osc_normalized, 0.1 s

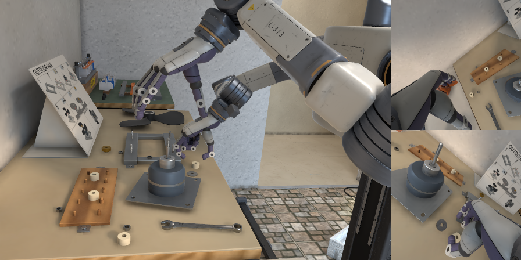R 469 -101 41, 0 1 -100, 99 -12 0, 28, tips 17 18 111, 15 78 114, 6 44 74, -10 40 66, -21 39 60. L 567 187 258, 0 0 -100, -100 0 0, 96, tips 15 12 123, 21 -106 124, 4 -106 125, -13 -107 122, -28 -104 102. Base. Camera 625 777 414, -16 -94 -31, -99 15 6

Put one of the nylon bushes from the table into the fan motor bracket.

[0.000, 0.000, 0.000, 0.000, 0.000, 0.000, -0.33, -0.013, -0.064, 0.001, 0.006, 0.043, -0.004, 0.000, 0.000, 0.000, 0.000, 0.000, 0.000, 0.000, 0.000, 0.000, 0.000, 0.000, 0.000, 0.000, 0.000, 0.000, -1.00, 0.000, 0.000, 0.000, 0.000, 0.000, 0.000, 0.000, 0.000, 0.000, 0.000, 0.000, 0.000, 0.000, 0.000, 0.000, 0.000, 0.000, 0.000]
